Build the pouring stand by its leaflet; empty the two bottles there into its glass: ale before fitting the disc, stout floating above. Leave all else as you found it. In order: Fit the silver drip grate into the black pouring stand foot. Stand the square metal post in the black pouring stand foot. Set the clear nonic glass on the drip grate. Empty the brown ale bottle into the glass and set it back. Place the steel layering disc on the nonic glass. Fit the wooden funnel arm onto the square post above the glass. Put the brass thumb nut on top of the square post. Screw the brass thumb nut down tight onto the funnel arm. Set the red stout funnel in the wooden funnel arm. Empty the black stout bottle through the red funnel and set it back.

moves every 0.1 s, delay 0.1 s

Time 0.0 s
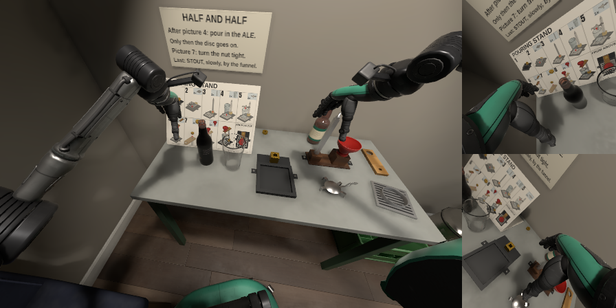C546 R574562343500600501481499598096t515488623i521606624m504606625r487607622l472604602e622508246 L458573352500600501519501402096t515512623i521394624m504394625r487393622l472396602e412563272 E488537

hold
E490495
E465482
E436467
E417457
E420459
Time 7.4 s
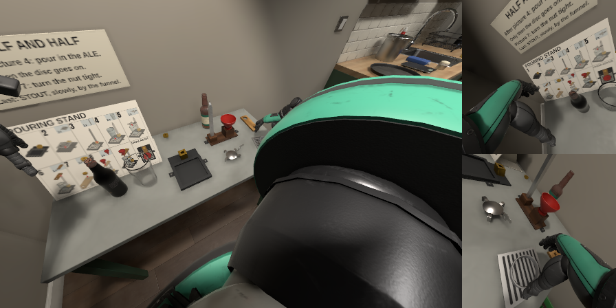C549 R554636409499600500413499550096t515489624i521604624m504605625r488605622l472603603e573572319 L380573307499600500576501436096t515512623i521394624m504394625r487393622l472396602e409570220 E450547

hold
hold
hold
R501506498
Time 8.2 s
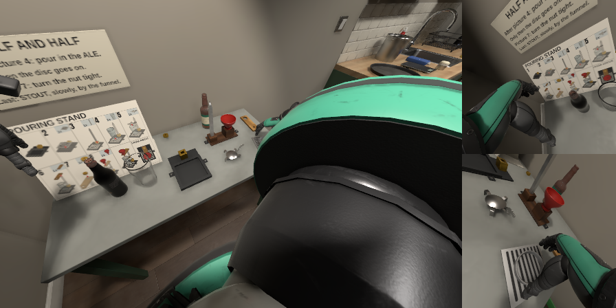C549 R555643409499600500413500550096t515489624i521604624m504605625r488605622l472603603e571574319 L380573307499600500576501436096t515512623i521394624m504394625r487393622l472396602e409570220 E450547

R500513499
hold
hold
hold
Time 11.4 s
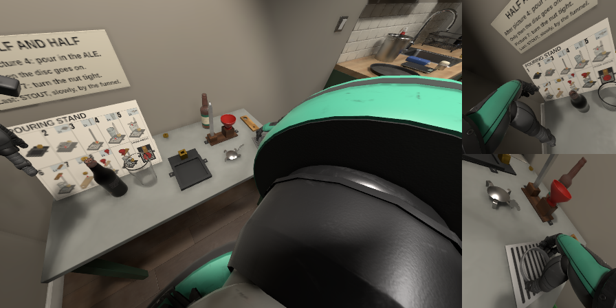C549 R555649408500600501413500550073t515502625i521590626m504590625r488585622l472603603e569575320 L380573307499600500576501436096t515512623i521394624m504394625r487393622l472396602e409570220 E450547

hold
hold
hold
Rr500498500
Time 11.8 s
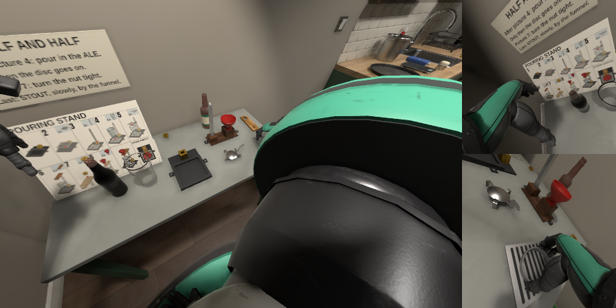C549 R555649408500600501413500550073t515502625i521589625m504590625r487584622l472603603e569575320 L380573307499600500576501436096t515512623i521394624m504394625r487393622l472396602e409570220 E450547

hold
hold
R500493499
R499485498
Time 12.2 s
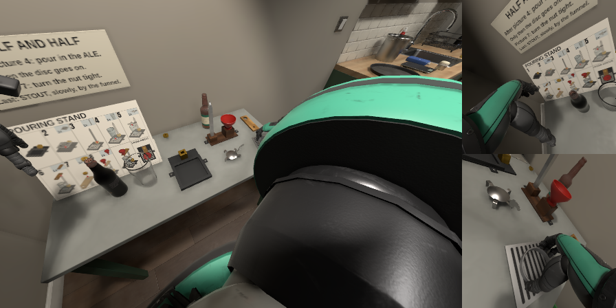C549 R555649408500600501413500550073t515502625i521590625m504590625r487584622l472603603e569575320 L380573307499600500576501436096t515512623i521394624m504394625r487393622l472396602e409570220 E450547

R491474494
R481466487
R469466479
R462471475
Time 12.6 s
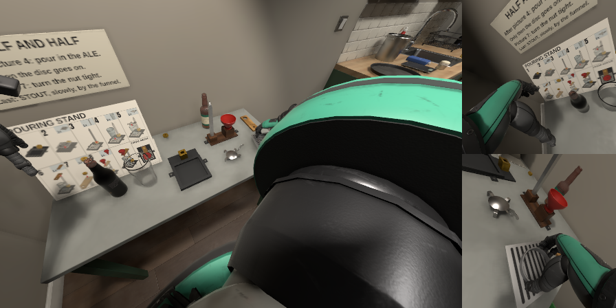C549 R552641405501600501413500550073t515502625i521590625m504590625r487584622l472603603e575575314 L380573307499600500576500436096t515512623i521394624m504394625r487393622l472396602e409570220 E450547

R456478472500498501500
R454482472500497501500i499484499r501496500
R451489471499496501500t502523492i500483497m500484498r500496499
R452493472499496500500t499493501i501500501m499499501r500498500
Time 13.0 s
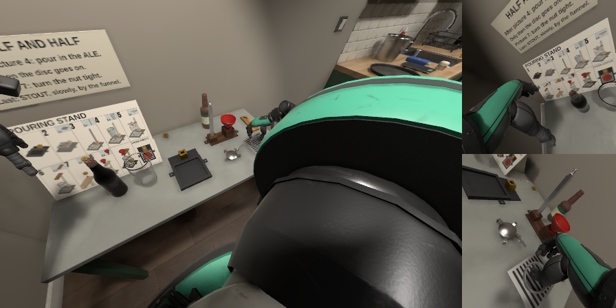C549 R535631395500600501412500548029t516532623i520572625m505579624r488582622l472603603e581577305 L380573307499600500576501436096t515512623i521394624m504394625r487393622l472396602e409570220 E450547

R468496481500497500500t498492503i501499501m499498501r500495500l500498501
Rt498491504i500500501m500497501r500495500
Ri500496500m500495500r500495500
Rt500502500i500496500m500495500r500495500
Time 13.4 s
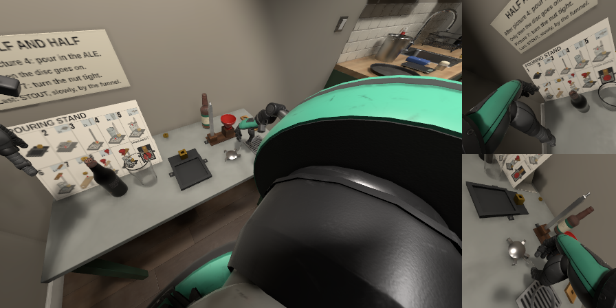C549 R522629387501600501411500545026t515529624i521567625m504573625r488576621l472601604e582578303 L380573307499600500576501436096t515512623i521394624m504394625r487393622l472396602e409570220 E450547

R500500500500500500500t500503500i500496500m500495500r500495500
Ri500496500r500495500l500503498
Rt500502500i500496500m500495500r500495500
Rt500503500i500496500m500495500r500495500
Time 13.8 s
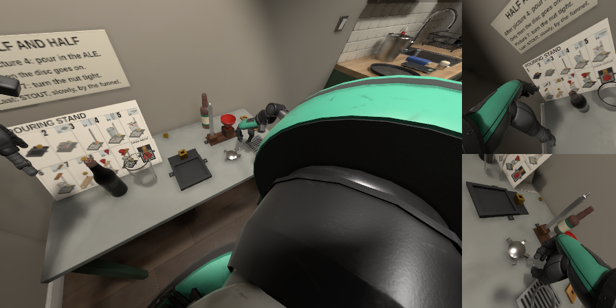C549 R521629387501600501411500545017t515532624i521562625m504566625r488570621l472602604e581578303 L380573307499600500576501436096t515512623i521394624m504394625r487393622l472396602e409570220 E450547

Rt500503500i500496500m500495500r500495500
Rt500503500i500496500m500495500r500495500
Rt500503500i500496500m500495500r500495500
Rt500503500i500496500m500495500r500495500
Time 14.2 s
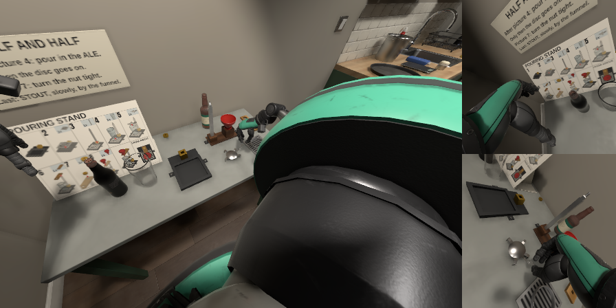C549 R521629387501600501411500545008t515535624i521557625m504560625r488564621l472604602e581578303 L380573307499600500576501436096t515512623i521394624m504394625r487393622l472396602e409570220 E450547

Rt500503500i500495500m500495500r500495500
Rt500498500i500500501m500502500r500499500l499487506
R507500505500501500500t500491500i500512500m500509500r500506500l500468507
R515502512t500486500i500517500m500512500r500509500l501474505
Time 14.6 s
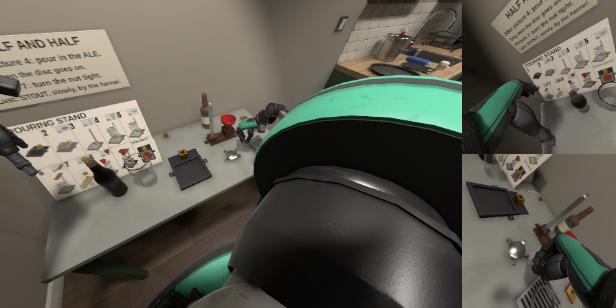C549 R522629387501600501411500545001t515538624i521553626m504555625r488558622l471601604e582578303 L380573307499600500576501436096t515512623i521394624m504394625r487393622l472396602e409570220 E450547

R526506521500502501500t500483500i500518500m500513500r500514500l502490501
R535511529500503501500t500483500i500518500m500514500r500516500l501506500
R538515532500503501500t500482500i500518500m500516501r500519500l500513500
R536517530499503500500t500482500i500518500m500518501r500518500l500513499
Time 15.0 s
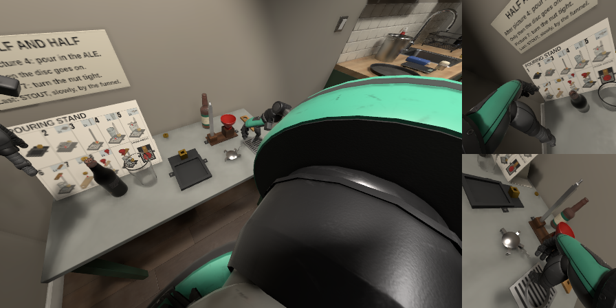C549 R531632395500600501412499547039t515519625i521574626m504572625r488574622l472579609e580578306 L380573307499600500576501436096t515512623i521394624m504394625r487393622l472396602e409570220 E450547

R527515522500502500500t500482500i500517500m500520500r500517500l501512497
R517511513t500484499i500515499m500520499r500518500l500512495
R508506506501501500500t500488499m500515499
R504502503i500506499l499507496
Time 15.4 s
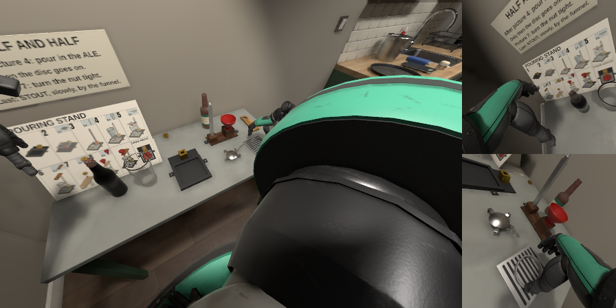C549 R543638404499600500413499550086t515496625i521598626m504597626r487598622l473596607e576577313 L380573307499600500576501436096t515512623i521394624m504394625r487393622l472396602e409570220 E450547

hold
hold
R500500500
hold
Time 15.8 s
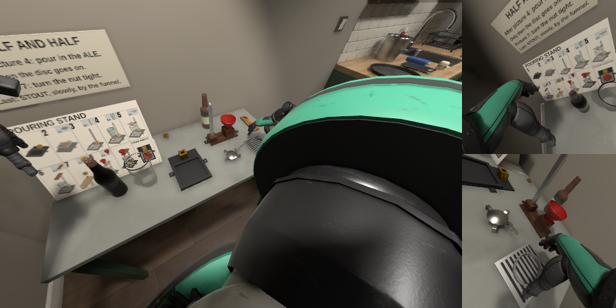C549 R544638405499600501414499550096t515490624i521604625m504605625r487604622l472600605e575577313 L380573307499600500577501436096t515512623i521394624m504394625r487393622l472396602e409570220 E450547

hold
R499505499
R499512499
R500520499
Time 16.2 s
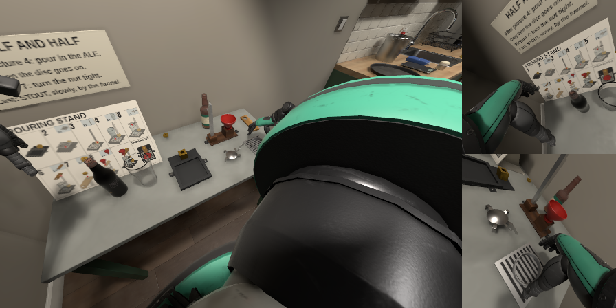C549 R544639405499600501414499550096t515490624i521604625m504605625r487604622l472600605e575577313 L380573307499600500576501436096t515512623i521394624m504394625r487393622l472396602e409570220 E450547

R500525499500500499500
R500522499
R499514500
R500506500
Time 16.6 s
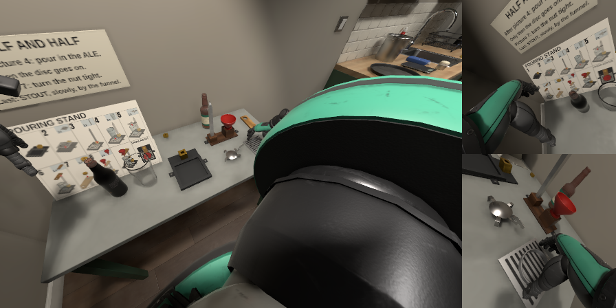C549 R544648404500600500414499550096t515490624i521604625m504605625r488604622l472600605e571579314 L380573307499600500576501436096t515512623i521394624m504394625r487393622l472396602e409570220 E450547

hold
hold
Rm500499500
Rt500504501i500498501m500498500r500499500l500497501
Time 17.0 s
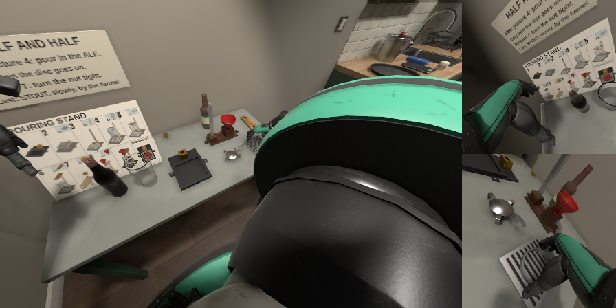C549 R543649405500600501414499550096t515490624i521604625m504605625r488604622l472600605e570580315 L380573307499600500576501436096t515512623i521394624m504394625r487393622l472396602e409570220 E450547

Rt500508501i500495500m500495500r500496500l500495503
Ri500496500m500494500l500494503
Rt500505500m500494500r500496500l500495502
Rt500503500m500494501r500496500
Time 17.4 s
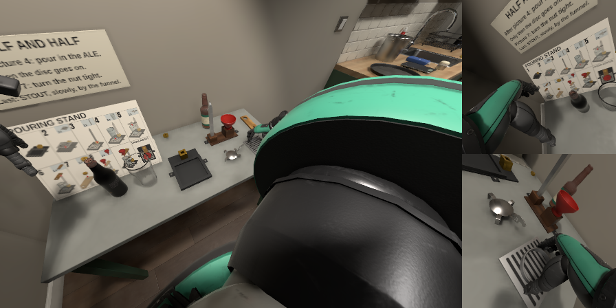C549 R543649405500600501414499550088t515497625i521597627m504602625r488601622l473594607e570580315 L380573307499600500576501436096t515512623i521394624m504394625r487393622l472396602e409570220 E450547

Rt500504500m500494501r500496500l500495501
Rt500499500i500508498r500496500l500495501
Rm500495500r500496500l500496500
Rr500496500l500496500
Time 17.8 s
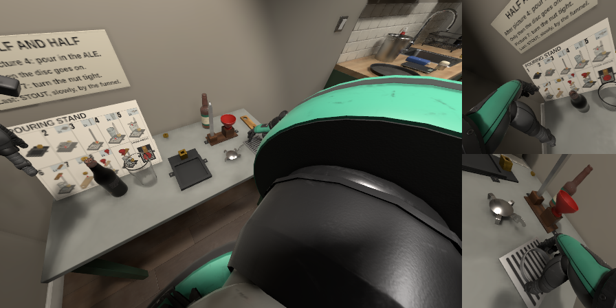C549 R544649405499600501414499550083t516499624i521597627m504596626r488596622l473587609e570580315 L380573307499600500576501436096t515512623i521394624m504394625r487393622l472396602e409570220 E450547

Rm500495500r500496500l500497500
Rm500495500r500496500l500496500
Rm500495500r500495500l500496500
Rm500495500r500495500
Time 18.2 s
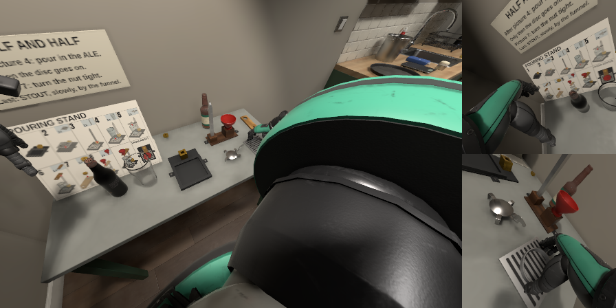C549 R543649405499600501414499550086t515497625i521603625m504592625r488591622l473582610e570580315 L380573307499600500576501436096t515512623i521394624m504394625r487393622l472396602e409570220 E450547

Rm500499500r500501500
Rt500510501i500495501m500497500r500505500l500514498
Rt500523501i500489503m500494500
Rt501534499i499485503m500490500l500510498
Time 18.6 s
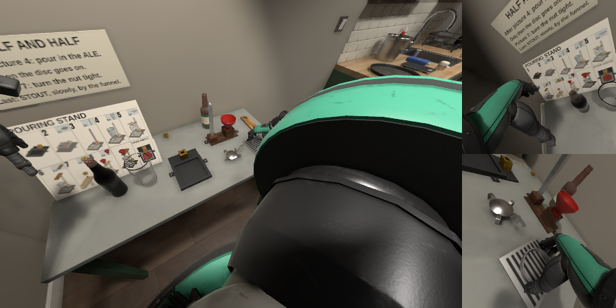C549 R543649405500600501414499550083t515499625i521601626m504591625r488590622l473584609e570580315 L380573307499600500576501436096t515512623i521394624m504394625r487393622l472396602e409570220 E450547

Rt501531498m500489499
Rt501528498i500491501m501485499
Rt500527498
Ri500490501m501484498r500499500
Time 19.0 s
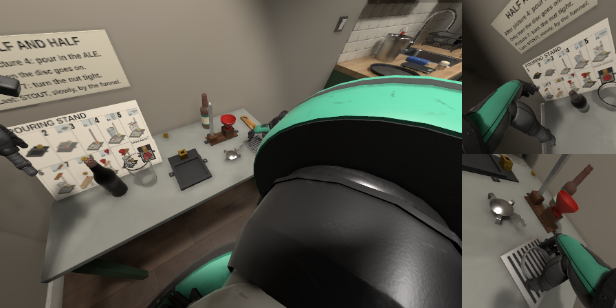C549 R544649405500600501414499550074t516505626i521595627m503594625r488592622l473594607e570579315 L380573307499600500576501436096t515512623i521394624m504394625r487393622l472396602e409570220 E450547

Rl500499500
hold
hold
R500494501
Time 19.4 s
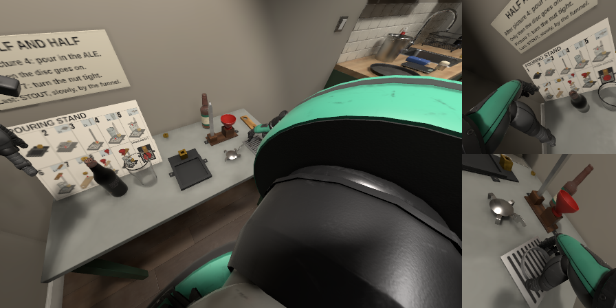C549 R544649405500600501414500550074t516505626i521594627m504593625r488591622l473592608e571579315 L380573307499600500576501436096t515512623i521394624m504394625r487393622l472396602e409570220 E450547

R499486500
R495471499500501500500
R489461496
R480457491500501500500
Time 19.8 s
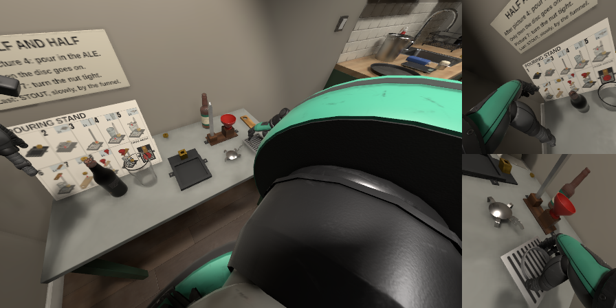C549 R543644404500600500414500551074t516505626i521594627m504593625r488591622l473593608e573578313 L380573307499600500576500436096t515512623i521394624m504394625r487393622l472396602e409570220 E450547

R473461485
R466469479500501501500e514497487
R461478474e511499488
R457486470500501500500
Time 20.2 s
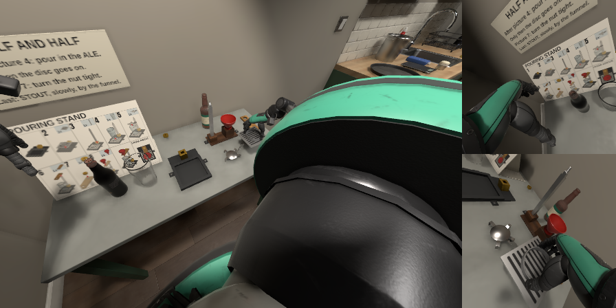C549 R533629399500600501414500552074t516505626i521594627m504593625r488591622l473593608e580576309 L380573307499600500576501436096t515512623i521394624m504394625r487393622l472396602e409570220 E450547

R454492469500501500500
R454497469
R453501469499501501500
R453504470
